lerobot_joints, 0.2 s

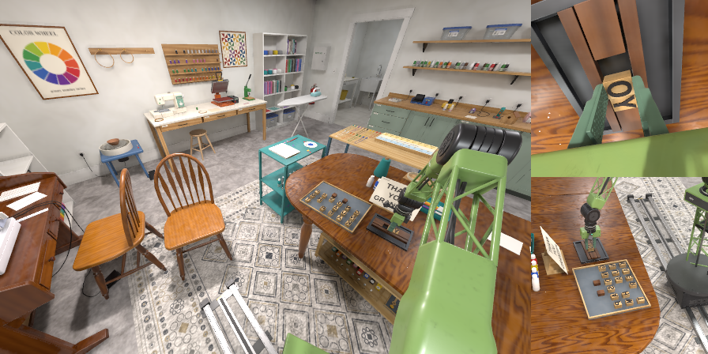R joints 13 58 94 0 28 -81, 907 -201 25, 0 0 -100, 93 -38 0, 35. Torso joints 702. Base. Camera 21 228 879, 75 31 -59, 38 -93 0
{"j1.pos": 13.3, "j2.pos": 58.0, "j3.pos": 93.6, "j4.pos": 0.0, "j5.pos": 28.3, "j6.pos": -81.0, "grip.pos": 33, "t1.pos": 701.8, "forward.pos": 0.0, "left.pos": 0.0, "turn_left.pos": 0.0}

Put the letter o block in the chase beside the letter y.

{"j1.pos": 13.4, "j2.pos": 58.2, "j3.pos": 93.6, "j4.pos": 0.0, "j5.pos": 28.1, "j6.pos": -81.2, "grip.pos": 48, "t1.pos": 701.8, "forward.pos": 0.0, "left.pos": 0.0, "turn_left.pos": 0.0}
